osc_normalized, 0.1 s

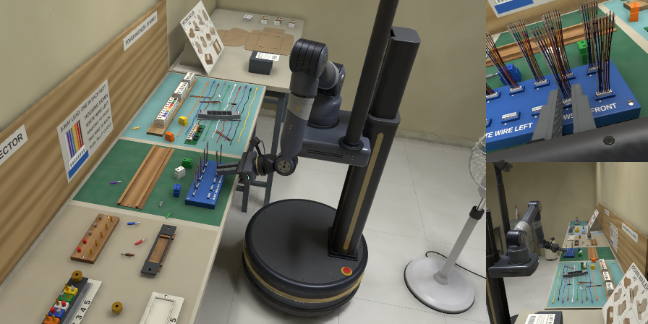R 367 354 46, 94 -3 -34, -2 -100 4, 13. Base. Camera 165 1489 922, 9 -80 -59, -98 -17 8

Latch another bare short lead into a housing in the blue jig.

[0.003, -0.006, -0.008, 0.037, -0.004, -0.010, 1.00, 0.000, 0.000, 0.000]
